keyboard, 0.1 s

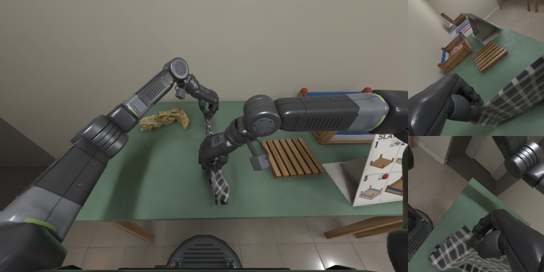R 31 413 236, 7 100 0, -100 7 2, 0, tips 17 46 121, 21 59 126, 4 56 125, -12 52 122, -28 53 109. L 23 415 486, 7 100 0, -100 7 -3, 0, tips 12 -40 124, 22 -48 125, 3 -49 126, -13 -47 122, -28 -49 110. Base. Head 0 48. Camera 622, 0 74 67, 100 0 0

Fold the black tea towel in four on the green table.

R> a7 f5 L> a6 f5
